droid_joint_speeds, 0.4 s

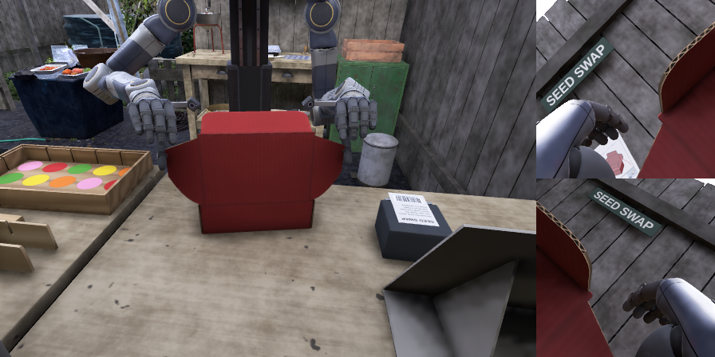R joints 77 48 -103 107 -31 -15 71, 570 -176 215, 77 18 -61, 56 29 78, 76, tips 11 2 124, 21 93 125, 4 93 125, -13 94 122, -28 95 107. L joints 72 8 -72 109 42 -26 -39, 566 156 216, 78 -16 -61, -56 27 -78, 77, tips 10 -2 124, 21 -93 126, 4 -93 125, -12 -93 121, -28 -95 107. Torso joints 588. Base. Camera 1084 -46 445, -87 9 -49, 9 100 2

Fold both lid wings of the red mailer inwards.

[-0.07, 0.09, -0.24, 0.30, 0.07, -0.68, -0.24, 0.18, 0.009, -0.002, 0.000, 0.000, 0.000, 0.000, 0.000, 0.000, 0.000, 0.000, 0.000, 0.000, 0.000, 0.000, 0.000, 0.05, -0.61, 0.02, 0.26, -0.72, -0.25, -0.14, 0.17, 0.012, 0.003, 0.000, 0.000, 0.000, 0.000, 0.000, 0.000, 0.000, 0.000, 0.000, 0.000, 0.000, 0.000, 0.000, 0.000, 0.000, 0.000, 0.000]
